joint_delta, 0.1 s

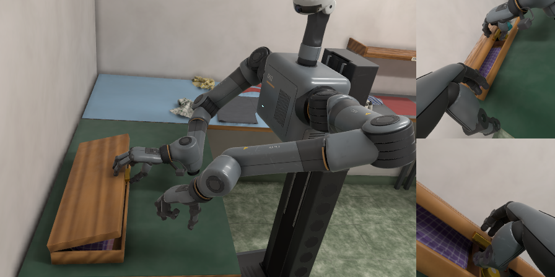R joints 36 25 -69 93 -31 -78 93, 613 -8 913, 57 -10 -82, 81 -12 58, 43, tips 17 17 124, 26 77 125, 6 76 125, -13 40 67. L joints 80 100 -99 128 93 -26 -5, 502 274 962, 1 0 -100, -71 70 0, 59, tips 17 -9 123, 27 -85 124, 6 -85 124, -13 -40 67. Torso joints 684. Camera 715 984 1625, -31 -82 -48, -95 29 12

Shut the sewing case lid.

R495497496489493506510505t500497500i500502500m500503500r500500500 L500500500500500500500501t500500500i500500500m500499500r500500500
